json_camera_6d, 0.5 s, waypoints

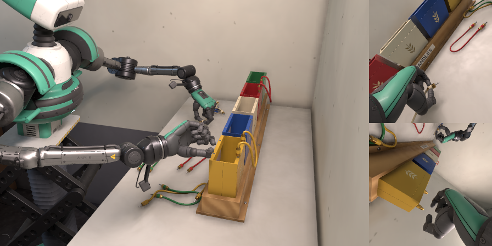R 82 59 888, 98 9 -15, 18 -45 88, 11, tips 18 29 106, 18 65 108, 6 43 74, -10 40 66, -22 39 59. L 76 4 1420, 0 91 41, -75 -27 61, 0, tips 17 -36 105, 19 -56 107, 6 -45 63, -10 -42 56, -22 -42 51. Base. Camera 641, -1 -91 -42
{"right": {"position": [0.082, 0.059, 0.888], "rotation": [-0.013, 0.889, 0.458, 0.180, -0.448, 0.875], "gripper": 0.011, "thumb": [0.018, 0.029, 0.106], "index": [0.018, 0.065, 0.108], "middle": [0.006, 0.043, 0.074], "ring": [-0.010, 0.040, 0.066], "little": [-0.022, 0.039, 0.059]}, "left": {"position": [0.076, 0.004, 1.420], "rotation": [-0.665, 0.311, -0.679, -0.747, -0.272, 0.606], "gripper": 0.000, "thumb": [0.017, -0.036, 0.105], "index": [0.019, -0.056, 0.107], "middle": [0.006, -0.045, 0.063], "ring": [-0.010, -0.042, 0.056], "little": [-0.022, -0.042, 0.051]}, "base": [0.000, 0.000, 0.000]}

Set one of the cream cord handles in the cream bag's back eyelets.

{"right": {"position": [0.082, 0.059, 0.888], "rotation": [-0.013, 0.889, 0.458, 0.180, -0.449, 0.875], "gripper": 0.011, "thumb": [0.018, 0.028, 0.107], "index": [0.018, 0.065, 0.108], "middle": [0.006, 0.044, 0.074], "ring": [-0.010, 0.040, 0.066], "little": [-0.021, 0.039, 0.059]}, "left": {"position": [0.063, 0.019, 1.381], "rotation": [-0.665, 0.310, -0.680, -0.747, -0.273, 0.607], "gripper": 0.000, "thumb": [0.019, -0.048, 0.099], "index": [0.021, -0.045, 0.101], "middle": [0.006, -0.045, 0.064], "ring": [-0.010, -0.042, 0.056], "little": [-0.021, -0.041, 0.052]}, "base": [0.000, 0.000, 0.000]}
